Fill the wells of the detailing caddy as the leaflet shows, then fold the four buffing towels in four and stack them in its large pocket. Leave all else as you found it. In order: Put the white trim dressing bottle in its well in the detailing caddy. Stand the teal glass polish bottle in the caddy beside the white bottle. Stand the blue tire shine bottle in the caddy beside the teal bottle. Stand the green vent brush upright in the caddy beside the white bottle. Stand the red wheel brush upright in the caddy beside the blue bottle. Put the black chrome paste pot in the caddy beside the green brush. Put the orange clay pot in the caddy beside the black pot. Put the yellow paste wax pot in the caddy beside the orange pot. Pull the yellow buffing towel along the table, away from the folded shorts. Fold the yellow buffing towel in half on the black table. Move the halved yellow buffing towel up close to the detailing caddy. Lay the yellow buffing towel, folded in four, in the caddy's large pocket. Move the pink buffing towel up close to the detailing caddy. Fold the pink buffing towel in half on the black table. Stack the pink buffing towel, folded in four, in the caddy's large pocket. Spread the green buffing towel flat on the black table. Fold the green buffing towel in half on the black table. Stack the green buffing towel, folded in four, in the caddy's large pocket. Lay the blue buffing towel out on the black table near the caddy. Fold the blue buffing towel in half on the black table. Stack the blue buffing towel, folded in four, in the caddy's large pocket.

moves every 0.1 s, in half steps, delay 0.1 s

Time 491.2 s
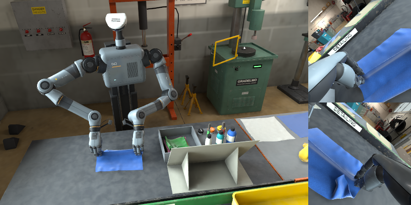C530 R412727503500600500505500400000t516536624i524550625m506550624r486543556e333640555 L468727503500600500497500600000t516463624i524449625m506451625r486457556e521684600

R508458496500498500500 L509456505502498501500
R512456497 L512454504500496500500
R512452497502498501500 L513454506500496500500
R514454496502496501500 L513454506500496500500
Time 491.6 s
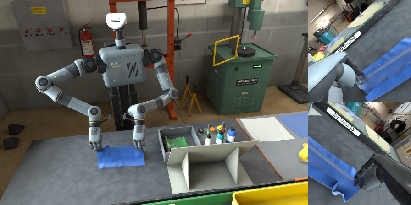C530 R414717503500600500506499400000t516536624i524550625m506550624r486543556e332636554 L470717504500600500494500600000t516463624i524449625m506451625r486457556e523683600

R514454496 L513454506500496500500
R517454495500496500500 L515456507501496498500
R518456497 L519456508501496498500e515492494
R521458496500496500500 L521456509500496500500
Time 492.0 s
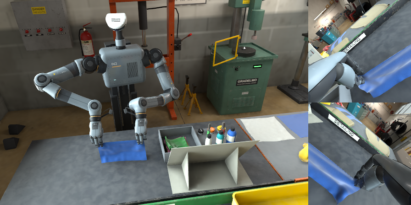C530 R417707502500600500509500400000t516536624i524550625m506550624r486543556e332631553 L473707505500600500491500600000t516463624i524449625m506451625r486457556e524683600

R522460497500496500500 L524458512500496500500
R525460497500496500500 L524460512500496500500
R522462497500496500500e508488486 L522466510501496498500
R517472498500496500500e506486489 L517474508501496498500
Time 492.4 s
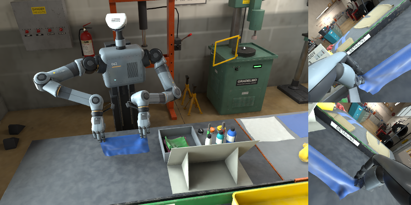C530 R422698501500600500512500401000t516536624i524550625m506550624r486543556e334629551 L478698507500600499488501599000t516463624i524449625m506451625r486457556e527681600

R510484497 L511482506
R506492499 L506492502
hold
hold
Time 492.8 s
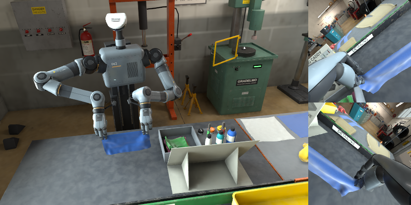C530 R425694501500600500514500401000t516536624i524550625m506550624r486543556e335628549 L481694508500600500486500599000t516463624i524449625m506451625r486457556e528680600

hold
hold
hold
hold
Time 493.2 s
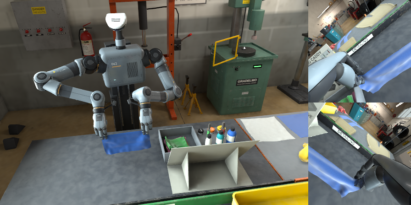C530 R425694501500600500514500401000t516536624i524550625m506550624r486543556e335628549 L481694508500600500486500599000t516463624i524449625m506451625r486457556e528680599

hold
hold
hold
hold
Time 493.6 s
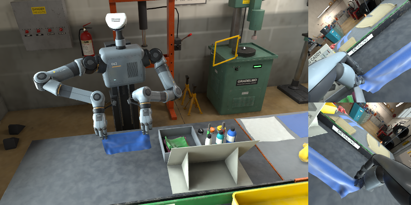C530 R425694501500600500514500401000t516536624i524550625m506550624r486543556e335628549 L481694508500600500486500599000t516463624i524449625m506451625r486457556e528680599

hold
hold
hold
hold
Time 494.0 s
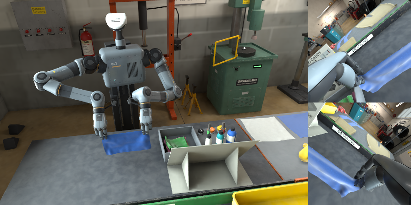C530 R425694501500600500514500401000t516536624i524550625m506550624r486543556e335628549 L481694508500600500486500599000t516463624i524449625m506451625r486457556e528680599

hold
hold
R498502506504500501500 L499500504504500501500
R498504512510500503500 L498502512510500503500
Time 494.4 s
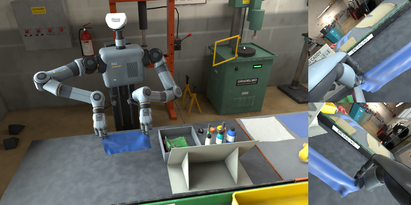C530 R425694501500600500514500401000t516536624i524550625m506550624r486543556e335628549 L480694508500600500486500599000t516463624i524449625m506451625r486457556e528680599

R497506520519500502500 L498506522519500502500
R495508529526500503500 L496510530526500503500
R495510532529500505500 L497510533530500504500
R495512535531500507500 L495512535532500505500
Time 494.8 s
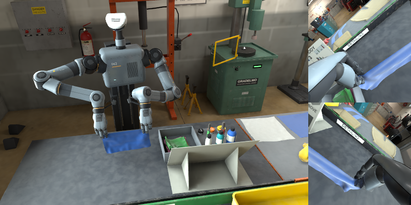C530 R424696506498599516513516402000t516536624i524550625m506550624r486543556e335626548 L480696514498599516486484598000t516463624i524449625m506451625r486457556e527681598

R495516535532500505500 L495516535532500505500
R495520532530500504500 L496518530530500504500
R496522525523500503500 L497524523523500503500
R498526516517500501500 L498526516517500504500
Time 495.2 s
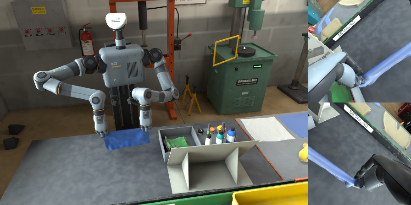C530 R423699514495593538512538408000t516536624i524550625m506550624r486543556e336626547 L479699522495593538487462592000t516463624i524449625m506451625r486457556e523681596

R500528500512500502500 L500528503512500502500
R503528487507498501500 L503528487507500501500
R504526475 L506526474
R503522467502500501500 L506522467
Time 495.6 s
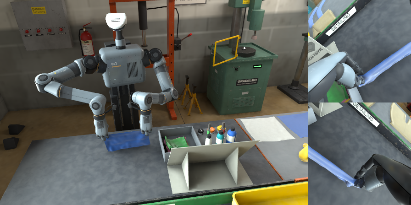C530 R423705514494589545513545412000t516536624i524550625m506550624r486543556e338629545 L479705522494589545488455588000t516463624i524449625m506451625r486457556e522682596

R504518463 L506518464500500500500
R506518464 L504518463
R504520463 L504520463
R504522463 L506522464
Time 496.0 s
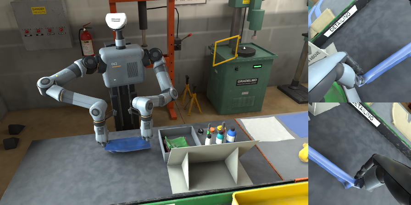C530 R424710506493589545512546412000t516536624i524550625m506550624r486543556e342633542 L480710514494589545488454588000t516463624i524449625m506451625r486457556e521680592

R505526465 L507524462
R505528465e518512487 L506528464
R505528465 L505530465
R505528465 L506530467
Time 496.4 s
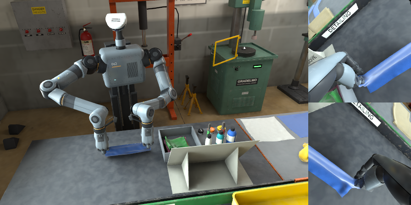C530 R426716498493589545512546412000t516536624i524550625m506550624r486543556e346637539 L481716506494589545488454588000t516463624i524449625m506451625r486457556e519677587

R503530467 L506530467
R503530467 L505530468
R505528468 L504530470e493484479
R505528468 L504528470e500478477
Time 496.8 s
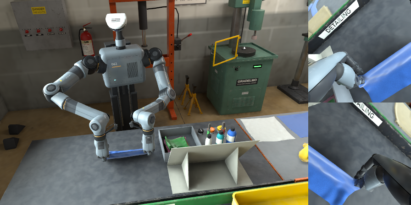C530 R426722491493589545512546412000t516536624i524550625m506550624r486543556e351641537 L482722498494589545488454588000t516463624i524449625m506451625r486457556e516675583

R504526470 L505526468e503476474
R504524473 L505524471e496480476
R504518475 L504518475
R502512478 L503512477
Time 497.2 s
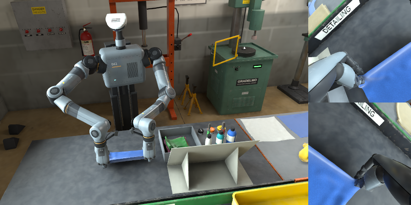C530 R427728484493589545512546412000t516536624i524550625m506550624r486543556e356644535 L483728492494589545487454588000t516463624i524449625m506451625r486457556e516670577

R500508484 L502508484
R500504490 L502504491
hold
hold
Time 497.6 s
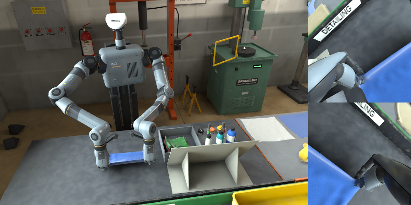C530 R428729481493589545512545412000t516536624i524550625m506550624r486543556e358646534 L483730489494589545488455588000t516463624i524449625m506451625r486457556e513668574

L500498500
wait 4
R498500499
hold
hold
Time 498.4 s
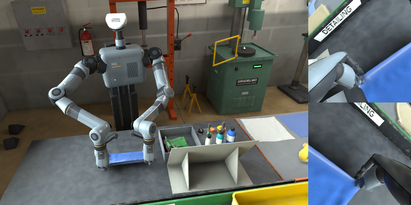C530 R428729481493589545512545412000t516536624i524550625m506550624r486543556e358646534 L483729489494589545487455588000t516463624i524449625m506451625r486457556e513668574

hold
R500498500t504526490i499488495m500491495r500499501 L501500498t504475490i499511495m500510494r500501501
R500496497t502509496i500503500m500505499r500498504 L502498497t502492496i500497499m500495498r500502504
R499496494t501489499i502518501m500520500r500498507 L501496496t501512499i502481500m500481500r500501507
R499496494t501481500i502520500m500521500r500500507 L501496496t501520500i502477500m500477500r500502509
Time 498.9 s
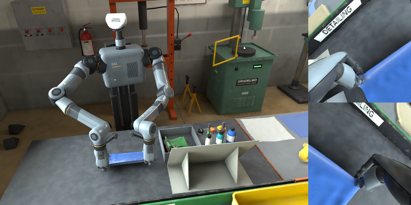C530 R428729480493589545512545412000t516537624i524553625m506553624r487542558e359646534 L483729488494589545487455588000t516462623i524446625m506447624r487458558e513668574

R502494494t500477500i502523499m500522500r500500506 L499496494t500524500i502478499m500477500
R502492494498500499500t500487500i501513499m500511500r500499504 L501494493t500513500i501489499m500488500r500501504
R502486494494500498500 L501486493496500499500
R501478496491500498500i500501500 L501480496493500499500
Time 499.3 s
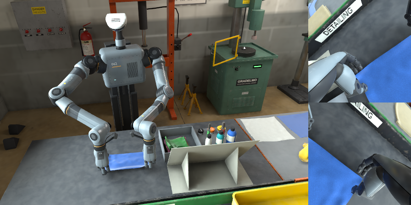C530 R428728479494590544512544411042t517517623i526576625m506576624r487541566e359645533 L484728486494589544487455588043t517483623i526424624m506423624r487460566e512666573

R501472496488500498500 L502476497488500498500
R501468498486498499500 L501472498486500499500m500501500
R502466507484492498500 L498466499486506499500
R503466518485486496500 L495466503486512499500
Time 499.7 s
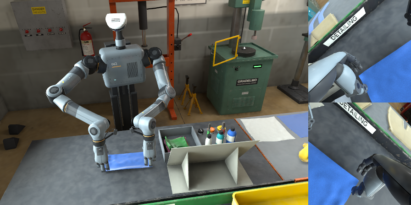C530 R428721478495594535514535408042t517517623i526576625m506576624r487540566e356643534 L484722485495593536488464592043t517483623i526424624m506424624r487460567e515668575

R504468527485482496500 L491464508483518499500
R505468532485480496500 L486464512483522499500
R506472528487480497500 L490470510486522499500
R504480521491484498500e484482508 L494478508490518500500
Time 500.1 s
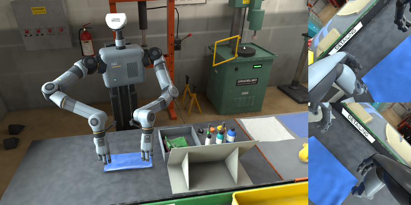C530 R429714483493597523528524407042t517517623i526576625m506576624r487540566e349640538 L481715486500597524501476597043t517483623i526424624m506424624r487460567e521670579

R501490511496492499500 L496488505494510501500
hold
hold
hold
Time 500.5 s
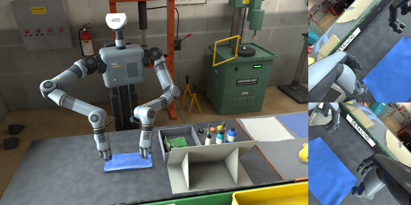C530 R429712485493598519533521408042t517517623i526576625m506576624r487540566e346637539 L481713487502598520507480598043t517483623i526424624m506424624r487460567e523671581

R502500504498494499500t500497500i500503500m500503500 L497500500500504500500t500503500i500497500m500496500
R505500509498488499500i500504500m500504500 L494500501499510502500
R507504513498482496500t500497500 L493502499496518502500
R509504517497474495500 L488504498495526503500
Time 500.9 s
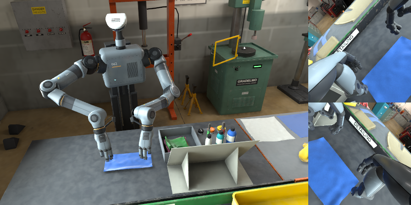C530 R430713486493598518539520410047t517515623i526579625m506579624r487540566e345637540 L480713487502598520513480597048t517485623i526421624m506421624r487460567e523671581

R509504520495470496500 L486506499495530503500
R510506523495468496500 L487504500495532503500
R510506523497468495500 L487504500495532503500
R510506523497468495500 L486504499495532503500
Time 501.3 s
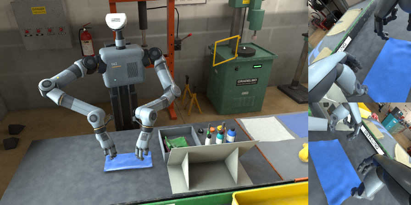C530 R432714491492599513559515421049t517514623i527580625m506580624r487540566e343636541 L477714487504599515535485592049t517486623i527421624m506420624r487460567e525670582

R511504522497468495500 L487504497493532505500
R511504522497468495500 L488504498493532505500
R511504522495468493500 L487504500495532503500
R510506523495468493500 L486504499495532503500
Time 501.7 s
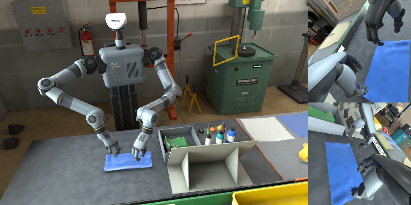C530 R435715495494599508577510437049t517514623i527580625m506580624r487540566e342635543 L474715486504599509557490582049t517486623i527421624m506420624r487460567e526669581

R510506523495468496500 L486504499496532505500
R510504523495468496500 L486506499496532505500
R511506522497466495500 L486506499493532505500
R514506521497468495500 L484506500495532503500
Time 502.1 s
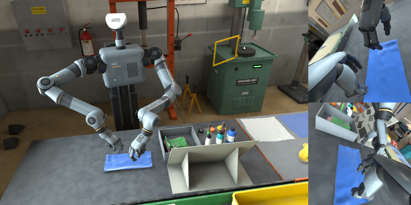C530 R437716500496600503591505458049t517514623i527580625m506580624r487540566e341633543 L471716486503600505575495565049t517486623i527421624m506420624r487460567e526667579

R517508521497468495500e510486488 L483508499495532503500
R518510522498468496500 L480510499495534503500
R525514517498468499500 L478514498498534503500
R532518515498470499500 L473516499499532502500
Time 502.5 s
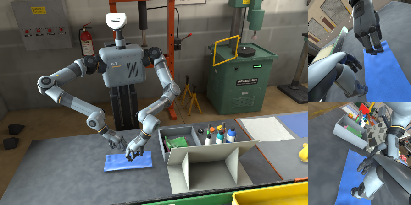C530 R441718505499600500598501482049t517514623i527580625m506580624r487540566e343631540 L467718485501600501590499544049t517486623i527421624m506420624r487460567e523665576

R535520510498472499500 L468518498499530502500
R537520509500474500500 L464522497500528500500
R535522507500478500500 L466526498500526500500
R532522505500482500500 L471526498500522500500
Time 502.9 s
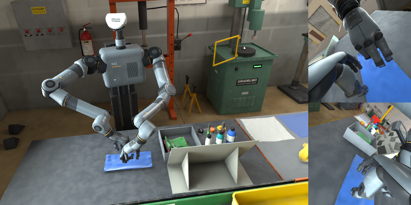C530 R449723507500600500600500503049t517514623i527580625m506580624r487540566e350633535 L460723485500600500597500523049t517486623i527421624m506420624r487460567e516662570

R522526505500486500500 L478526498500516500500
R513526503500492500500 L484526500500510500500
R504526501500496500500 L494526501
R503524500 L499524502
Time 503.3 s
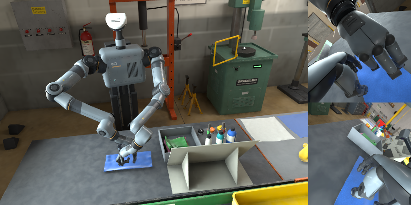C530 R453729508500600500599500512049t517514623i527580625m506580624r487540566e356638532 L456729485500600500599500512049t517486623i527421624m506420624r487460567e506659566

R500520500 L499520502
R500518500 L500516500
R498516499 L500514500
R500512500 L500512500
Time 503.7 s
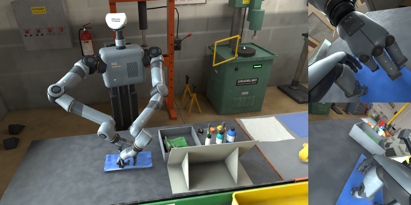C530 R453733507500600500599500512049t517514623i527580625m506580624r487540566e358640532 L456733485500600500599500512049t517486623i527421624m506420624r487460567e503659566

R502508501 L500508500
L500504500
R499506502 Lt500501501i500499501
hold
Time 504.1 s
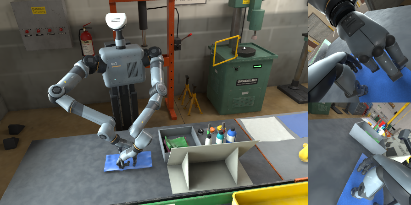C530 R453734507500600499599500512049t517514623i526579625m506580624r487540566e358641532 L456734485500600500599500512049t516486623i526421624m506420624r487460567e502659566

Ri500501500 Lm500499501
L503506500
Lt501501500i500498500
Ri500501500
Rt500503500i500498500m500498500 Lt500498500i500503500m500503500
Rt500505500i500495500m500495500 Lt500495500i500505500m500505500
Lm500505500
Rt500505500i500495500m500495500 Lt500495500i499506500m500505500
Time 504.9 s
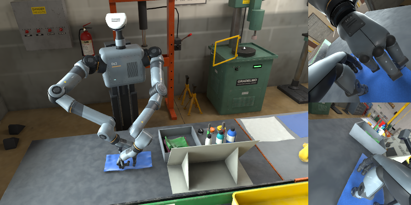C530 R453734508501600499599500512045t517516623i526577624m506577624r487540566e358641532 L456734485500600500599500512045t517484624i526423625m506423625r487460567e502659566

Rt500504500i500495500m500496500 Lt500495500i499506500m500505500
Rt500504500m500496500 Lt500495500i499506500m500505500
Rt500504500i500496500m500496500 Lt500495500i499506500m500505500
Ri500496500m500496500 Lt500495500i499506500m500505500
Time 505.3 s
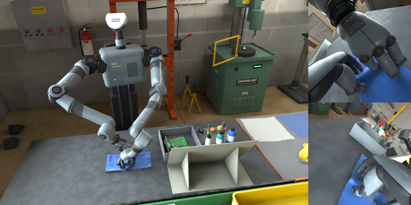C530 R453734508500600499599500512036t516520623i526573624m506572624r487540566e358641532 L456734485500600500599500512034t516480624i526430625m506429625r487460567e502659566

Rt501504500i500496500m500496500 Lt500494500i499506500m500505500
Rt501504500i500496500m500496500 Lt500494500i499506500m500505500
Rt501504500i500496500m500496500 Lt500494500i499507500m500505500
Rt500504500i500496500m500496500 Lt501494500i499507500m500505500
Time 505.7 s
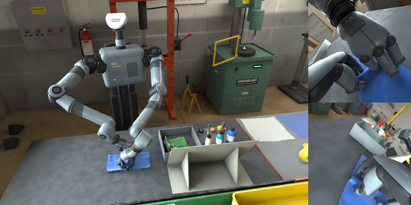C530 R453734508500600499599500512028t516523623i525569624m506567624r487540566e358641532 L456734485500600500599500512022t516474624i525436625m506435625r487460567e502659566

Rt500504500i500496500m500496500 Lt501494500i499507500m500505500
Rt501504500i500496500m500496500 Lt500494500i499507500m500505500
Rt501504500i500496500m500496500 Lt500494499i499507499m500505500
Rt501504500i500496500m500496500 Lt500493500i499508499m500505500
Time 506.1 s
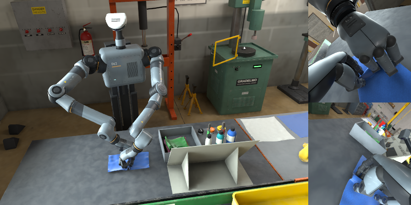C530 R453734508500600499599500512019t516527623i525564624m506563624r487540566e358641532 L455734485500600500599500512009t517468624i524444626m506441625r487460567e502659566

Rt501504500i500496500m500496500 Lt500493500i499508499m500505500
Rt501504500i500496500m500495500 Li500504499m500506500
Rt501505500i500496500m500495500 Lt501498499i500502499m500506500
Rt500505500i500496500m500495500 Lm500507499
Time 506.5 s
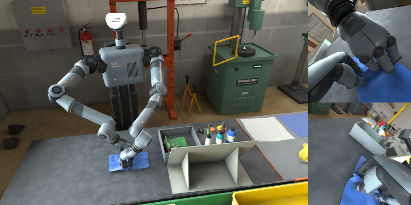C530 R453734508500600499599500512011t516531624i525560625m506557624r487540566e358641532 L455734485500600500599500512003t516466625i524446626m506446626r487460567e502659566

R498506499t500505500i500495500m500495500 Lt501489497i499506498m500504498
Rt501506500i500495500m500495500 Lt502479493i499511496m500507495r500500498
Rt501506500i500495500m500495500 Lt503470489i499515494m500510493r500500497
Rt501507500i499494500m500494500 Lt504469487i499516493m500512492
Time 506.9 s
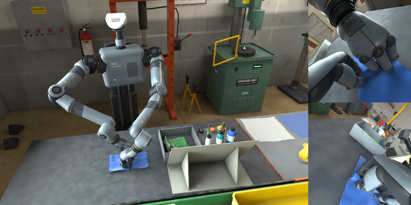C530 R453734507500600499599500512004t516534624i524556625m506553625r487540566e358641532 L455734485500600500599500512000t516464624i524447625m506448625r487460566e502659566

Rt501503499i499494499m500494499 Lm500512493r500500497
Rt501505499i499494499m500497499 Lr500500497
Rt502517495i499492497m500492496r500500499
Rt503527491i499489495m500488493r500500497 Lr500500497
